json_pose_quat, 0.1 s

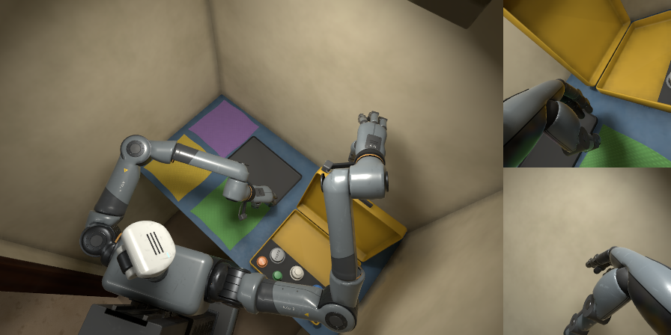R 510 -450 566, 47 -3 -88, 88 -7 47, 96, tips 17 -13 122, 29 106 123, 6 107 125, -18 107 121. L 402 -225 114, 0 0 -100, -51 86 0, 37, tips 17 -20 123, 26 -73 125, 6 -73 124, -13 -41 66. Camera 34 -280 1261, 41 11 -91, 27 -96 0
{"right": {"position": [0.510, -0.450, 0.566], "rotation": [0.176, 0.712, 0.659, 0.167], "gripper": 0.096, "thumb": [0.017, -0.013, 0.122], "index": [0.029, 0.106, 0.123], "middle": [0.006, 0.107, 0.125], "ring": [-0.018, 0.107, 0.121]}, "left": {"position": [0.402, -0.225, 0.114], "rotation": [0.001, 0.265, -0.964, 0.001], "gripper": 0.037, "thumb": [0.017, -0.020, 0.123], "index": [0.026, -0.073, 0.125], "middle": [0.006, -0.073, 0.124], "ring": [-0.013, -0.041, 0.066]}}

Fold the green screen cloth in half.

{"right": {"position": [0.506, -0.454, 0.566], "rotation": [0.178, 0.715, 0.655, 0.168], "index": [0.029, 0.106, 0.124]}, "left": {"position": [0.402, -0.226, 0.114], "rotation": [0.001, 0.263, -0.965, 0.000], "index": [0.026, -0.074, 0.125], "middle": [0.006, -0.074, 0.124], "ring": [-0.013, -0.040, 0.066]}}
